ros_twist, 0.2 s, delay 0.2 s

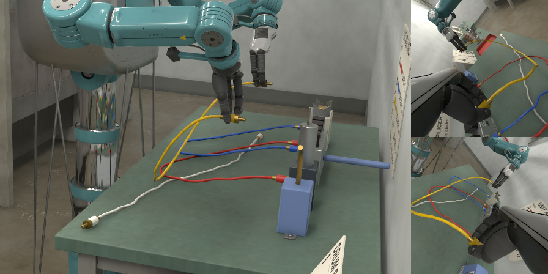R 441 -349 227, 13 2 -99, 7 100 3, 12, tips 14 32 124, 21 58 125, 4 59 125. L 436 27 227, 13 -2 -99, -9 100 -3, 12, tips 15 -31 124, 21 -58 125, 4 -58 125. Base. Camera 703 -1625 567, -23 93 -29, 97 25 6

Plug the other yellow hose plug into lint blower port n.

right_twist: {linear: {x: 0.101, y: -0.005, z: 0.027}, angular: {x: 0.00, y: -0.01, z: 0.01}}
right_gripper: {position: 0.000}
right_thumb: {thumb_x: -0.003, thumb_y: -0.016, thumb_z: 0.007}
right_index: {index_x: -0.001, index_y: 0.007, index_z: 0.005}
right_middle: {middle_x: 0.000, middle_y: 0.000, middle_z: 0.000}
left_twist: {linear: {x: 0.105, y: -0.065, z: 0.028}, angular: {x: -0.01, y: 0.00, z: -0.01}}
left_gripper: {position: 0.000}
left_thumb: {thumb_x: -0.002, thumb_y: 0.015, thumb_z: 0.006}
left_index: {index_x: 0.002, index_y: -0.013, index_z: 0.002}
left_middle: {middle_x: -0.001, middle_y: -0.005, middle_z: 0.003}
cmd_vel: {linear: {x: 0.000, y: 0.000}, angular: {z: 0.00}}
